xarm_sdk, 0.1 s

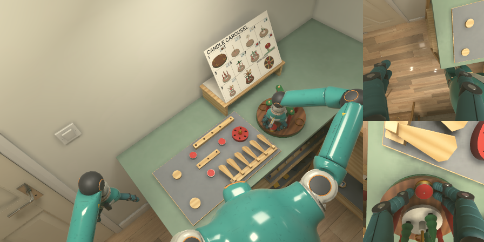R 442 -372 50, 4 -3 -100, 78 62 1, 38, tips 0 -28 146, 12 26 147, -12 28 147. L 270 418 314, 1 1 -100, 0 -100 -1, 126, tips 0 75 145, 12 -74 147, -12 -74 147. Base. Camera -160 193 1286, 56 -11 -82, -38 -92 -14
right.set_servo_cartesian([442.0, -371.6, 50.4, 179.2, 3.0, 128.5])
right.set_gripper_position(254)
right.move_thumb(0.0, -27.8, 146.1)
right.move_index(11.5, 26.3, 146.8)
right.move_middle(-11.5, 27.5, 147.4)
left.set_servo_cartesian([270.2, 418.2, 313.9, -179.6, -0.4, 0.0])
left.set_gripper_position(850)
left.move_thumb(0.0, 75.1, 145.4)
left.move_index(11.5, -74.0, 146.6)
left.move_middle(-11.5, -74.0, 146.5)
base.move(0.0, 0.0, 0.0)

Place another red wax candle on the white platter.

right.set_servo_cartesian([441.5, -370.8, 71.4, 179.1, 3.0, 128.5])
right.set_gripper_position(300)
right.move_thumb(0.0, -31.6, 146.1)
right.move_index(11.5, 29.7, 146.8)
right.move_middle(-11.5, 30.5, 146.4)
left.set_servo_cartesian([270.1, 418.2, 314.1, -179.6, -0.4, 0.0])
base.move(0.2, 0.0, 0.0)
